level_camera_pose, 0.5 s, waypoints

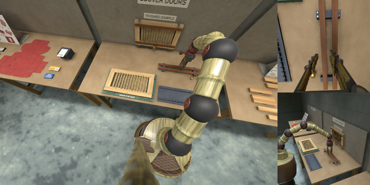R 443 766 626, 0 100 0, 19 0 98, 42. Base. Head 11 66. Camera 851, 0 92 40, 100 0 0
R611691406500600500519500598042 B500500500 E500500

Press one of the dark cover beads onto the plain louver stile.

R610693406 E497499
